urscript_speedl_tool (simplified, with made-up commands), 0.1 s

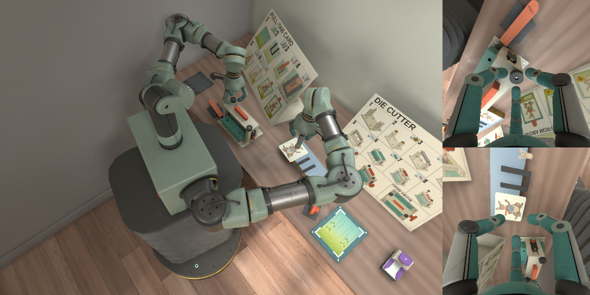R 297 943 565, 0 100 -1, -99 0 -14, 44, tips 0 -30 146, 26 15 147, -26 15 147. L 42 981 801, 0 100 0, -27 0 96, 35, tips 0 26 146, 22 -13 146, -22 -13 146. Base. Camera 1110, -1 87 49, 100 1 0

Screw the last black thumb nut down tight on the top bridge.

right: speedl(in_tool([0.000, 0.000, 0.000, 0.00, 0.00, 0.00]), a=5)
right: rq_move(176)
right: set_thumb([0.000, 0.000, 0.000])
right: set_index([0.000, 0.000, 0.000])
right: set_middle([0.000, 0.000, 0.000])
left: speedl(in_tool([-0.003, 0.003, -0.006, 0.00, 0.01, -2.09]), a=5)
left: rq_move(191)
left: set_thumb([0.000, 0.000, 0.000])
left: set_index([0.000, 0.000, 0.000])
left: set_middle([0.000, 0.000, 0.000])
set_base([0.000, 0.000, 0.00])
